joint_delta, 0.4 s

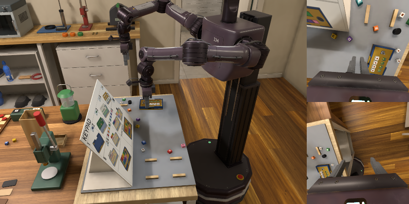R joints 135 60 -135 93 -84 20 -41, 480 -408 188, 0 0 -100, -40 -92 0, 77. L joints 103 2 -111 81 -71 16 -27, 486 -39 82, 1 0 -100, -29 -96 0, 13. Torso joints 685. Base. Camera 828 955 800, -30 -78 -56, -93 37 -3

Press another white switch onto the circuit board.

R500501499499500500498500 L520635455502502517470500 B500500500
